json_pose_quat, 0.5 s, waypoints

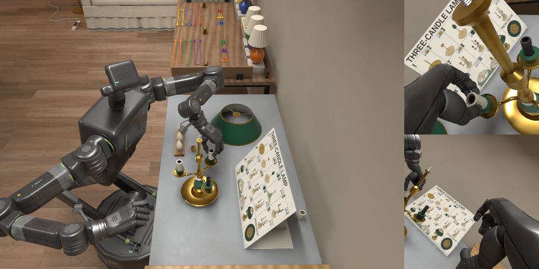R 368 -372 297, 47 52 -71, 48 52 70, 37, tips 15 11 113, 15 83 114, 6 44 74, -10 40 66, -21 39 59. L 446 62 195, 1 -1 -100, -100 5 -1, 17, tips 16 -29 125, 25 -61 126, 6 -62 125, -10 -43 56, -22 -42 51. Base. Camera 732 -849 1197, -25 68 -69, 94 34 0
{"right": {"position": [0.368, -0.372, 0.297], "rotation": [0.136, 0.338, 0.861, 0.356], "gripper": 0.037, "thumb": [0.015, 0.011, 0.113], "index": [0.015, 0.083, 0.114], "middle": [0.006, 0.044, 0.074], "ring": [-0.010, 0.040, 0.066], "little": [-0.021, 0.039, 0.059]}, "left": {"position": [0.446, 0.062, 0.195], "rotation": [0.002, 0.687, -0.726, 0.008], "gripper": 0.017, "thumb": [0.016, -0.029, 0.125], "index": [0.025, -0.061, 0.126], "middle": [0.006, -0.062, 0.125], "ring": [-0.010, -0.043, 0.056], "little": [-0.022, -0.042, 0.051]}, "base": [0.000, 0.000, 0.000]}

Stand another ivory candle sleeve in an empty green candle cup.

{"left": {"position": [0.446, 0.062, 0.193], "gripper": 0.022, "thumb": [0.015, -0.026, 0.125], "index": [0.024, -0.064, 0.126], "middle": [0.006, -0.065, 0.125]}}
